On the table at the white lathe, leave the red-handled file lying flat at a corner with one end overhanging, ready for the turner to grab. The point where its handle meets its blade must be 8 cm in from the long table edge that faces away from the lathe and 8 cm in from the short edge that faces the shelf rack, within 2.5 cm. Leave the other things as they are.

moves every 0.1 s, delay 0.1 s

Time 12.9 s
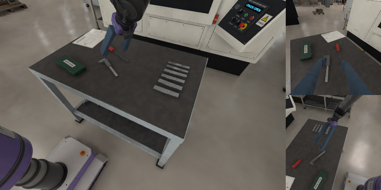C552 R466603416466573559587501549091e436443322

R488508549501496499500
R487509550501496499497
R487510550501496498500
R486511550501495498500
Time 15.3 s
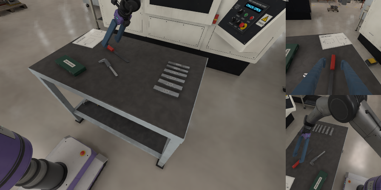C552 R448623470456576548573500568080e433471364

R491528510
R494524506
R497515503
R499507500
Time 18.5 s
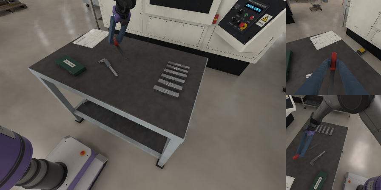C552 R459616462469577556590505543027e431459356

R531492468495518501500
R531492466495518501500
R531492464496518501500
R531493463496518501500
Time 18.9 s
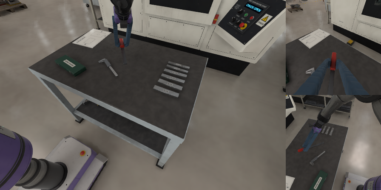C552 R474613448484579559598509515027e430450345

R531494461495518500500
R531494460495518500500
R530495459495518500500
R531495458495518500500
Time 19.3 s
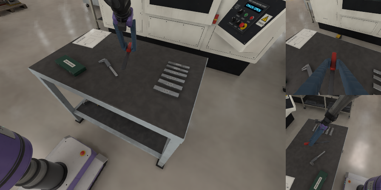C552 R488611431499582557599510487027e428442335

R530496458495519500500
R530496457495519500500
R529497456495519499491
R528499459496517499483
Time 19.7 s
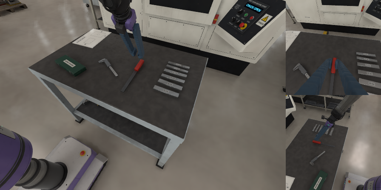C552 R501610412514585551591509460016e426436327

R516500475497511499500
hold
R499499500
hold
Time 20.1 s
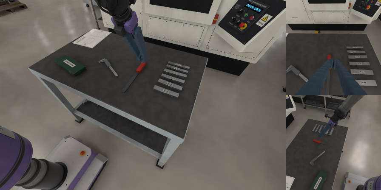C552 R507610404521586547585507448000e425434324

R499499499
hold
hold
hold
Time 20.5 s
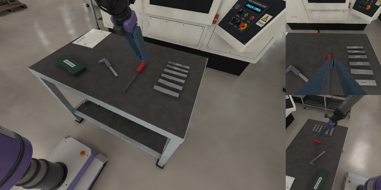C552 R507611404521586546585507448000e425433325

R497501500502499500540
R495504501504498500540
R493507502505497499540
R491509503506496498540
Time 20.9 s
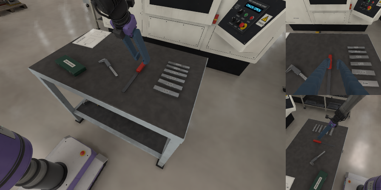C552 R506612404521584549586508450047e426434324

R489511502507496497532
R491512502506497496500
R492512504504498494500
R492513505502498493500
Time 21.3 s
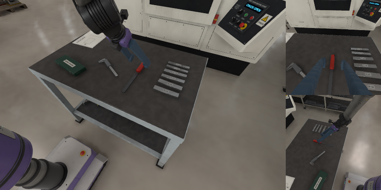C552 R501618405522579557589508455080e430438323

R495510503501499493500
R499505501500500495500
R500501500500500497500
hold
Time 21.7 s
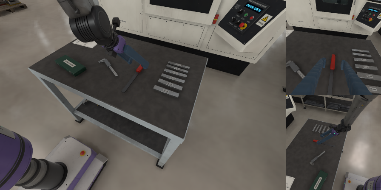C552 R500622407528576558590500456080e432441327

hold
hold
R502504504
R504512509500500500482
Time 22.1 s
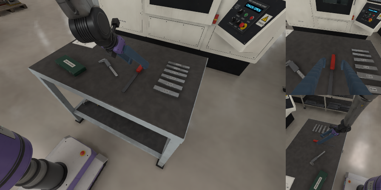C552 R500622407529576559590500456080e432441327

R505522513
R506527513
R504523508
R502515503
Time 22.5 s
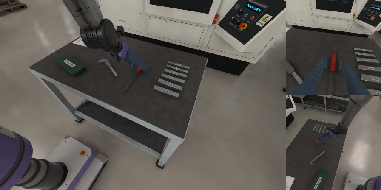C552 R502631412528576558590500456062e437449332

R500506500
R500503499500500500460
R500501499500500500460
R499499499500500500460
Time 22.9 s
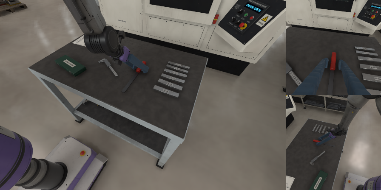C552 R503637413528576558590500456044e440453334

R500499499500500500469
hold
hold
hold
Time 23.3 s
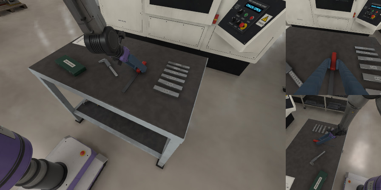C552 R502637413528576558590500456027e440453334

hold
R500490500
R501480499
R503466496499502500500
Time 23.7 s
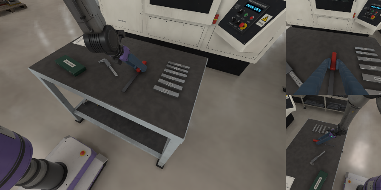C552 R503634413528576559590500456027e439452334

R505457494499504501500
R507462493499504502500
R510474492500504502500
R508487494
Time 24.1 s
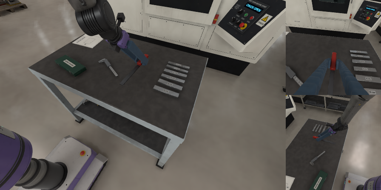C552 R505619410530577556588501452027e431441329

R502494497500501500500
hold
R499498500
hold
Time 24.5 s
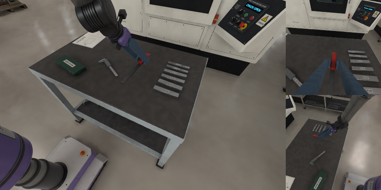C552 R507618410530578555587502450027e429439328

hold
R505496495500503501500
R513494489499506502500
R523490479498511504500
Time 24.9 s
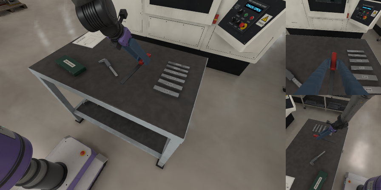C552 R509617408531578554585503448027e429439328

R531487470497516505500
R532488464497518504500
R532488462496519502500
R530490460496519502500
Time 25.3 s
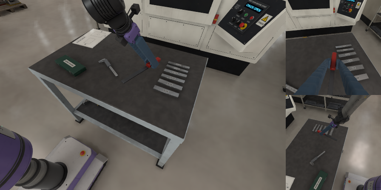C552 R521614395537582544571506430027e428436324

R529491458496520502500
R527493457496519501500
R524494456495519500500
R523495456495519499500
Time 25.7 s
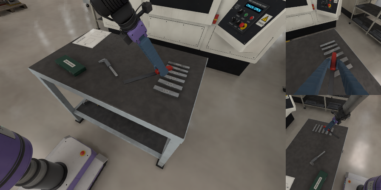C552 R532612379543585530551504414027e427434321

R522497457496519499500
R521499456496519498500
R519501456496519497500
R517503457497519496500
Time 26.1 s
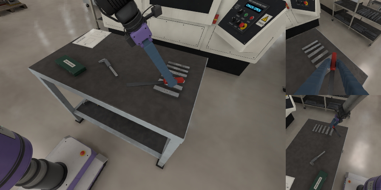C552 R542612360550586513526499403027e428434320

R514507458497519496500
R512510459497520496500
R510512461498520496500
R508516464499519495500
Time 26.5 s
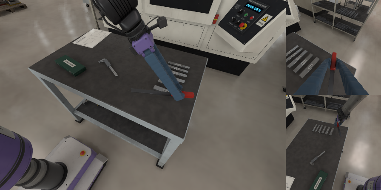C552 R550615340556583493494496400027e432438321

R507519466499518495500
R504523470500518494500
R501525474501518494500
R499522482501514495500
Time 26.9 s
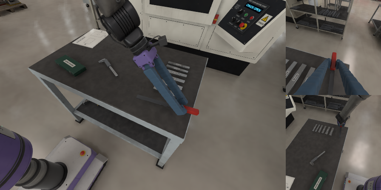C552 R553625326558578478467498406027e439447325

R497517489500509497500
R497513495500505499500
R499512499
R499511500
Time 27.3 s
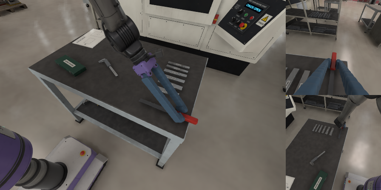C552 R553632322558576471455500411027e444455330

R499508500
R499505499
R499503499
hold
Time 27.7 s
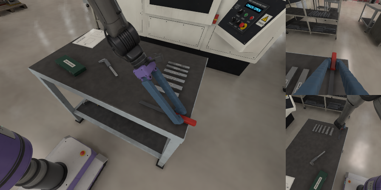C552 R553636322558576471455500411027e446459331

hold
hold
R499500500501500500535
hold
R499498499
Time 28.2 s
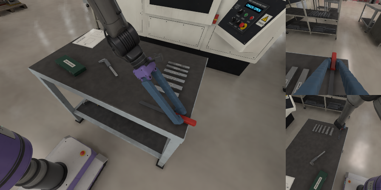C552 R553636322558576471455500410033e446459331

R499495498500500501523
R500487499
R498478500
R495468501
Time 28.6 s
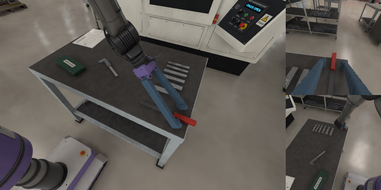C552 R552634322558576471456500410080e445457331

R493462503
R491459504
R489459504
R487459505
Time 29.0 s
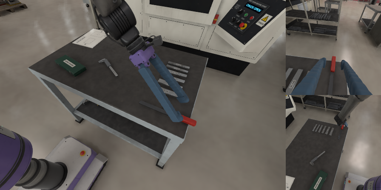C552 R550621323558576472456501410080e436446328

R486461505
R489471504
R493482503
R497492501
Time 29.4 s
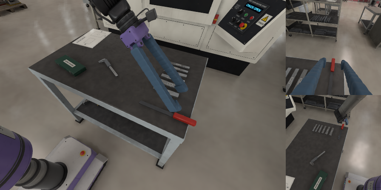C552 R545605325558576472456501410080e426435326

R499496500
hold
hold
hold
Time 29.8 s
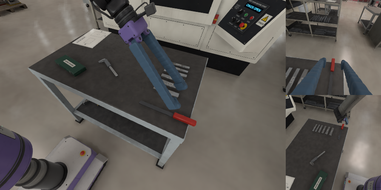C552 R544602326558576472456500410080e424434326

hold
hold
hold
hold
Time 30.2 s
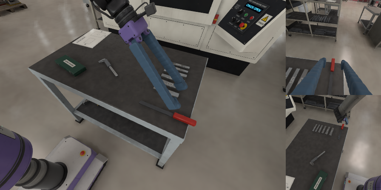C552 R544602326558576471456500410080e424434326

hold
hold
hold
hold
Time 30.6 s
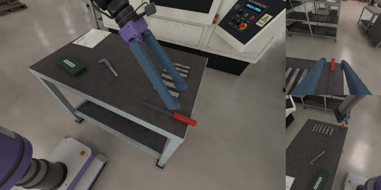C552 R544602326558576471456500410080e424434326

done
